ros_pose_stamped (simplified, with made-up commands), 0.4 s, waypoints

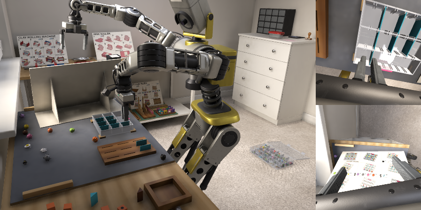R 587 -318 317, 15 0 -99, -88 -45 -13, 110. L 380 65 68, 0 0 -100, 19 -98 0, 13. Base. Camera 501 1127 551, -23 -90 -37, -97 24 1
right_pose: {position: {x: 0.5865, y: -0.3179, z: 0.3167}, orientation: {x: -0.848, y: 0.524, z: -0.063, w: 0.039}}
right_gripper: {position: 0.1100}
left_pose: {position: {x: 0.3804, y: 0.0646, z: 0.0678}, orientation: {x: -0.995, y: -0.096, z: 0.002, w: 0.000}}
left_gripper: {position: 0.0131}
base: {forward: 0.0000, left: 0.0000, turn_left: 0.000}

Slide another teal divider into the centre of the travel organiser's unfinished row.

right_pose: {position: {x: 0.5865, y: -0.3177, z: 0.3167}, orientation: {x: -0.848, y: 0.524, z: -0.063, w: 0.038}}
left_pose: {position: {x: 0.3482, y: 0.2144, z: 0.0702}, orientation: {x: -0.995, y: -0.096, z: 0.000, w: -0.002}}
left_gripper: {position: 0.0241}
